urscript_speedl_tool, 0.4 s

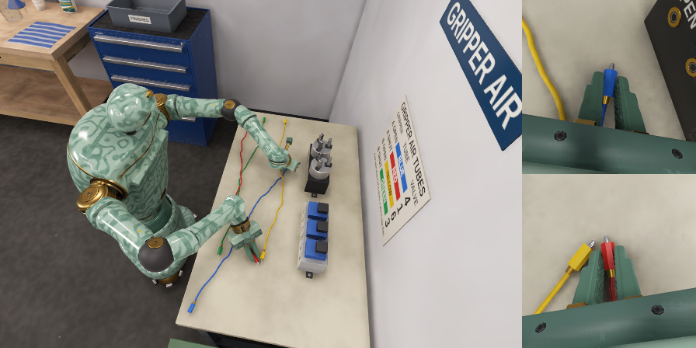R 20 988 371, 37 77 -52, -81 -1 -59, 14. L 187 986 817, 40 75 52, 80 0 -60, 13. Base. Camera 1004, 4 80 60, 100 -5 0

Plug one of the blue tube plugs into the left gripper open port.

speedl(in_tool([0.047, -0.094, -0.072, 0.20, 0.00, -0.25]), a=5) # right
rq_move(255) # right
speedl(in_tool([0.106, 0.026, -0.033, -0.37, 0.00, 0.44]), a=5) # left
rq_move(254) # left
set_base([0.000, 0.000, 0.000])
